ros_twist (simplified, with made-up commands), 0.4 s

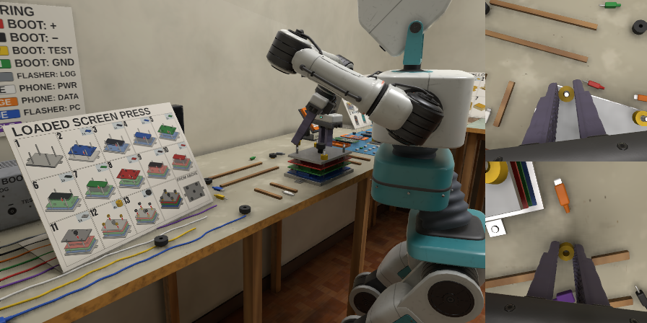R 345 -252 15, 0 0 -100, 77 -64 0, 21. L 388 -35 122, 47 4 -88, 9 -100 0, 21. Base. Camera 41 1080 390, 42 -86 -28, -90 -44 -1

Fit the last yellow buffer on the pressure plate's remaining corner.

right_twist: {linear: {x: 0.000, y: 0.000, z: 0.000}, angular: {x: 0.00, y: 0.00, z: 0.00}}
right_gripper: {position: 0.016}
left_twist: {linear: {x: 0.001, y: -0.001, z: -0.027}, angular: {x: 0.00, y: 0.00, z: 0.00}}
left_gripper: {position: 0.016}
cmd_vel: {linear: {x: 0.000, y: 0.000}, angular: {z: 0.000}}
